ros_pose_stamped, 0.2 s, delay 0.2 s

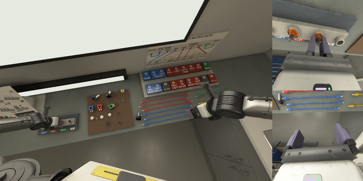R 370 -269 331, 7 5 -100, 52 -85 -1, 94. L 146 562 71, 0 0 -100, 34 -94 0, 16. Base. Head 12 69. Camera 215 12 837, 36 8 -93, 21 -98 0
right_pose: {position: {x: 0.3699, y: -0.2687, z: 0.3314}, orientation: {x: -0.962, y: -0.271, z: -0.039, w: 0.017}}
right_gripper: {position: 0.0940}
left_pose: {position: {x: 0.1457, y: 0.5618, z: 0.0713}, orientation: {x: 0.985, y: 0.172, z: -0.001, w: 0.000}}
left_gripper: {position: 0.0165}
base: {forward: 0.0000, left: 0.0000, turn_left: 0.000}
head: {pan: 0.211, tilt: 1.199}

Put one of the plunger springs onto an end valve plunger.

left_pose: {position: {x: 0.1461, y: 0.5603, z: 0.0873}, orientation: {x: 0.985, y: 0.172, z: -0.001, w: 0.001}}
left_gripper: {position: 0.0227}
